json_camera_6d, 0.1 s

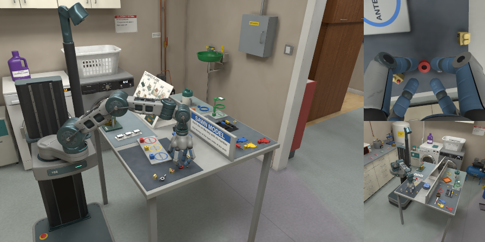R -4 201 1293, -3 90 43, 91 20 -36, 36, tips 0 -27 157, 28 0 157, 0 28 157, -28 0 157. Base. Camera 1667, 3 -90 -44
{"arm": {"position": [-0.004, 0.201, 1.293], "rotation": [0.412, -0.384, 0.826, 0.911, 0.204, -0.359], "gripper": 0.036, "thumb": [0.000, -0.027, 0.157], "index": [0.028, 0.000, 0.157], "middle": [0.000, 0.028, 0.157], "ring": [-0.028, 0.000, 0.157]}, "base": [0.000, 0.000, 0.000]}

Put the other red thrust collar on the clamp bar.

{"arm": {"position": [-0.004, 0.201, 1.294], "rotation": [0.412, -0.386, 0.825, 0.911, 0.201, -0.361], "gripper": 0.036, "thumb": [0.000, -0.027, 0.158], "index": [0.028, 0.000, 0.157], "middle": [0.000, 0.028, 0.157], "ring": [-0.028, 0.000, 0.157]}, "base": [0.000, 0.000, 0.001]}
